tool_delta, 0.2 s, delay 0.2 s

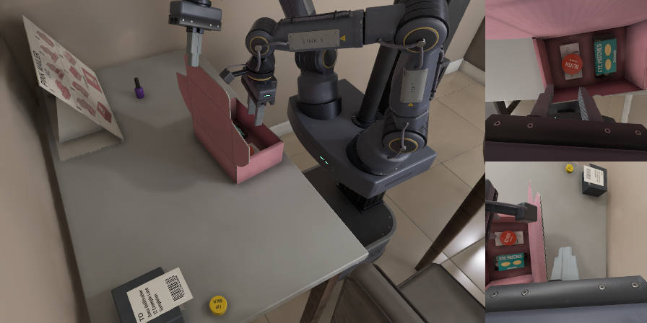R -111 457 730, -10 85 -52, -76 -41 -51, 0. L 37 625 737, -5 100 0, -35 -2 94, 39. Base. Camera 800, 1 74 67, 100 -1 0

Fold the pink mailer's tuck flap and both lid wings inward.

R500500500500500500501 L478462438495509548496 B500500500
